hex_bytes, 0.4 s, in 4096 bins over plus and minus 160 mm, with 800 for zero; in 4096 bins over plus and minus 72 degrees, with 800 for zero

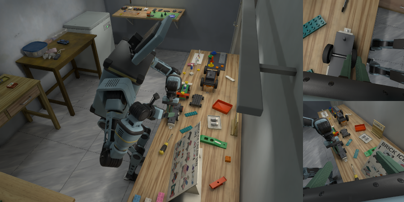R 30 775 841, 55 56 61, 78 -9 -62, 110. L 82 1067 1126, -12 93 -35, -94 0 33, 12. Base. Camera 1127, -3 64 77, 100 4 0

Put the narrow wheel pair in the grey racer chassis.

800800800800800800000800800800800800800CAA800800800
